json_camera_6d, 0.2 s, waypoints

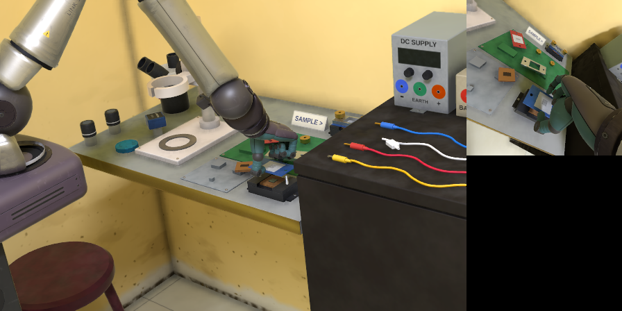R 79 28 1590, 9 88 46, 66 -40 64, 28, tips 17 18 107, 16 78 107, 6 44 64, -10 41 58, -22 41 52. Camera 742, -13 -90 -41
{"arm": {"position": [0.079, 0.028, 1.590], "rotation": [-0.748, -0.246, 0.616, 0.657, -0.402, 0.637], "gripper": 0.028, "thumb": [0.017, 0.018, 0.107], "index": [0.016, 0.078, 0.107], "middle": [0.006, 0.044, 0.064], "ring": [-0.010, 0.041, 0.058], "little": [-0.022, 0.041, 0.052]}}

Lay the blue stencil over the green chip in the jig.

{"arm": {"position": [0.080, 0.034, 1.590], "rotation": [-0.749, -0.246, 0.615, 0.656, -0.401, 0.639], "gripper": 0.012, "thumb": [0.017, 0.022, 0.106], "index": [0.016, 0.072, 0.106], "middle": [0.006, 0.045, 0.064], "ring": [-0.011, 0.042, 0.058], "little": [-0.022, 0.041, 0.052]}}
